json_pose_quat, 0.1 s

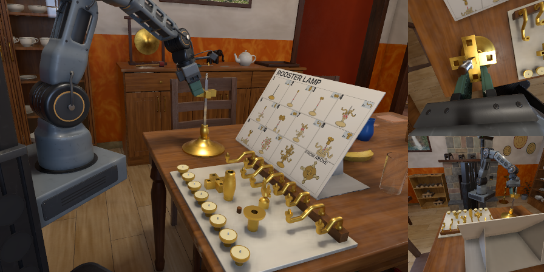R 514 -148 997, 27 -29 -92, -73 -68 0, 21. Base. Camera -406 -669 1211, 83 44 -35, 48 -88 4
{"arm": {"position": [0.514, -0.148, 0.997], "rotation": [0.081, 0.899, -0.390, 0.185], "gripper": 0.021}, "base": [0.000, 0.000, 0.000]}

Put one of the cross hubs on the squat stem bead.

{"arm": {"position": [0.514, -0.148, 0.971], "rotation": [0.082, 0.898, -0.389, 0.188], "gripper": 0.000}}
